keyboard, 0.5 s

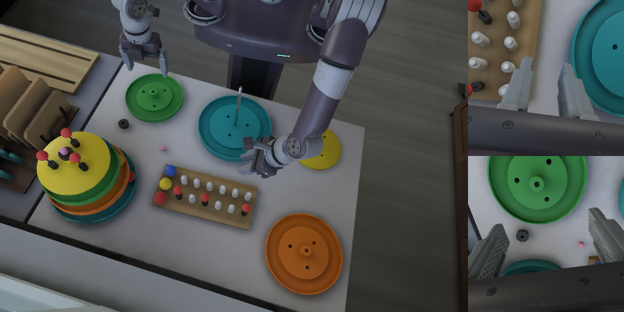R -202 705 617, 0 100 0, 99 0 -16, 94. L 88 759 338, -50 86 15, 26 -1 96, 32. Base. Camera 887, 7 90 43, 100 -8 0

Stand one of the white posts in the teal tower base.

L> a17 f41 s50 i1 q9 j3
